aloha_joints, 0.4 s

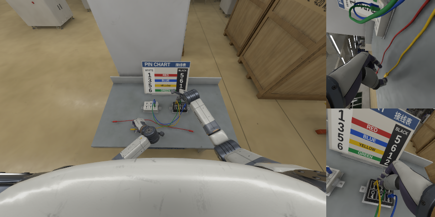R joints 20 12 -27 85 8 -60 44, 607 -107 90, 5 27 -96, 98 -18 0, 0, tips 13 41 126, 17 54 126, 7 44 66, -10 42 58, -22 41 52. L joints 0 13 -45 96 -48 -89 43, 410 193 32, -2 66 -75, -99 -14 -10, 22, tips 15 -21 124, 15 -72 125, 7 -44 74, -10 -40 66, -22 -39 59. Torso joints 853. Base. Head 0 58. Camera 119 1 750, 53 0 -85, 0 -100 0
[-0.005, 0.221, -0.788, 1.669, -0.843, -1.562, 0.752, 0.23, 0.015, -0.021, 0.124, 0.015, -0.072, 0.125, 0.007, -0.044, 0.074, -0.010, -0.040, 0.066, -0.022, -0.039, 0.059, 0.353, 0.208, -0.472, 1.491, 0.137, -1.055, 0.764, 0.00, 0.013, 0.041, 0.126, 0.017, 0.054, 0.126, 0.007, 0.044, 0.066, -0.010, 0.042, 0.058, -0.022, 0.041, 0.052, 0.853, 0.000, 0.000, 0.000, 0.001, 1.011]

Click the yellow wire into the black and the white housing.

[-0.008, 0.233, -0.812, 1.662, -0.865, -1.549, 0.743, 0.19, 0.015, -0.026, 0.124, 0.015, -0.067, 0.125, 0.007, -0.044, 0.074, -0.010, -0.040, 0.065, -0.022, -0.039, 0.059, 0.353, 0.208, -0.472, 1.489, 0.136, -1.054, 0.764, 0.00, 0.016, 0.051, 0.123, 0.018, 0.042, 0.123, 0.007, 0.043, 0.066, -0.010, 0.042, 0.059, -0.022, 0.041, 0.052, 0.853, 0.000, 0.000, 0.000, -0.002, 1.010]
